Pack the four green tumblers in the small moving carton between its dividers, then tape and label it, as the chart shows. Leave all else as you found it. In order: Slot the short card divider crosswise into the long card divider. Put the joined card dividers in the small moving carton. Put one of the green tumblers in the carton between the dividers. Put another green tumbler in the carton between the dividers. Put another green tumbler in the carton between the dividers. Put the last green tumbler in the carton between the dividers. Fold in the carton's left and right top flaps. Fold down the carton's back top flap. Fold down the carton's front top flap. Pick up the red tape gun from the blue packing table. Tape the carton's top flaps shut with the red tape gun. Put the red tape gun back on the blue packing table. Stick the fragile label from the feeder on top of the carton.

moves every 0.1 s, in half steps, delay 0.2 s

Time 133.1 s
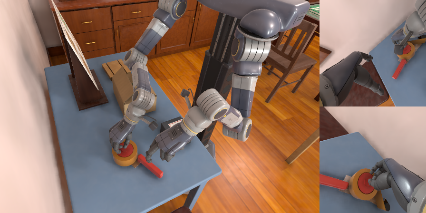C546 R473684367500600501423500436006t515538624i521567625m504550625r487551621l473553609e479639462 L514647340500600500593500537096t516513623i524394624m506394625r490460566l479461559e585651374

R491492494498526500500t500473500i500523500m500524500r500528500l499523500
R493494494500528500500t500474501i500525500m500523501r501523501l499523497
R493494494500528500500t500475499i500520500m500527500r500526500l500523493
R495494495500522500500t501477494i500525493m500530494r500523496l500524487
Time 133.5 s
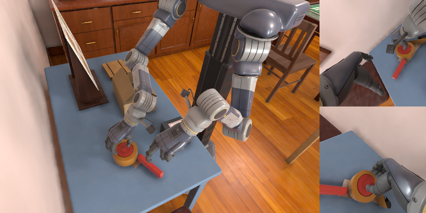C546 R471683366500600500415500448051t515513624i521581626m504578625r487581622l472580611e480638458 L514647340500600500593500537096t516513623i524394624m506394625r490460566l479461559e585651374

R498496500500512500500t501479490i500521490m500520493r500522492l500522486
Rt499485492i500516491m500514493r500513493
Rt499491495i500510493m500508496r500508495
Ri500502498
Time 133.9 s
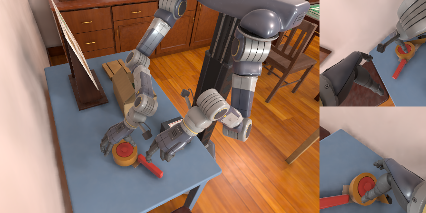C546 R470682364500600500407500463096t516482620i521612622m504612621r487612619l471610598e482635452 L514647340500600500593500537096t516513623i524394624m506394625r490460566l479461559e585651374

R505504507i500497501m501500500r500499500l500499501
R519518518t501500500i500496502r500499501
R525532526500500502500t500502501i500499500m500499500
R519540518t500506502i500496502m500498501
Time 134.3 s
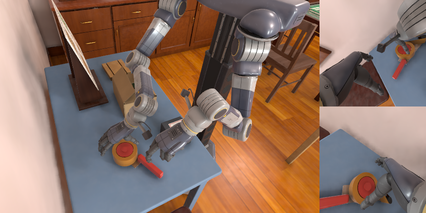C546 R471683365500600500407500463096t515474615i521618617m504618618r487618614l471616594e483637454 L514647340500600500593500537096t516513623i524394624m506394625r490460566l479461559e585651374

R509542508t500502501i500500501m500500501
R501542504t500505502i500498501m500499501
R500534502t500498500i500501500m500501500
R502516502t500499500
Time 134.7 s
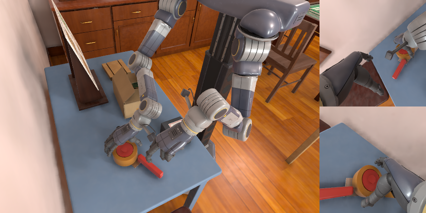C546 R474691368499600500407500463096t515478617i521616618m504617619r487618615l471615594e485640456 L514647340500600500593500537096t516513623i524394624m506394625r490460566l479461559e585651374

hold
R500498502
hold
hold
